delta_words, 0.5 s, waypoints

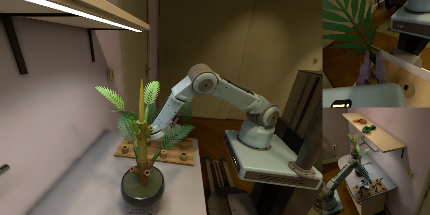R 148 437 749, 83 23 51, 53 -3 -85, 11. Base. Camera 1313, 1 38 92, 100 -3 0

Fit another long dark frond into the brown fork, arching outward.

R right 72 up 139 near 17 tipnear 22 ccw 17 tipright 19 close 11 B500500500
